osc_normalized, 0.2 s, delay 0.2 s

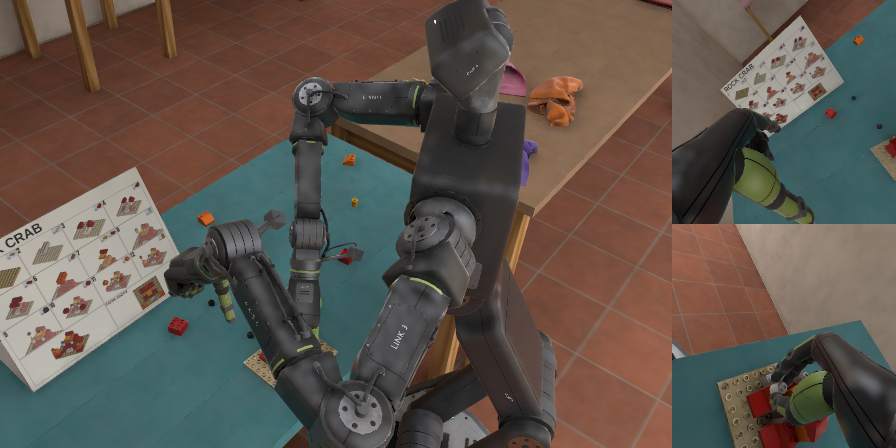R 272 111 66, 3 4 -100, -23 97 3, 12, tips 15 31 124, 24 56 125, 6 61 125, -11 43 56, -22 42 51. L 401 288 335, 0 0 -100, -90 44 0, 72, tips 15 12 123, 15 -105 124, 6 -44 74, -10 -40 66, -22 -40 59. Base. Camera 29 981 1164, 17 -74 -65, -97 -25 4

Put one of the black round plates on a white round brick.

[-0.001, 0.001, 0.055, 0.000, 0.000, 0.000, 0.46, 0.000, 0.013, 0.000, -0.001, -0.006, 0.003, 0.000, 0.000, 0.000, 0.001, -0.008, 0.030, 0.002, -0.006, 0.013, 0.000, 0.000, 0.000, 0.000, 0.000, 0.000, -0.49, 0.000, 0.000, 0.000, 0.000, 0.000, 0.000, 0.000, 0.000, 0.000, 0.000, 0.000, 0.000, 0.000, 0.000, 0.000, 0.000, 0.000, 0.000]
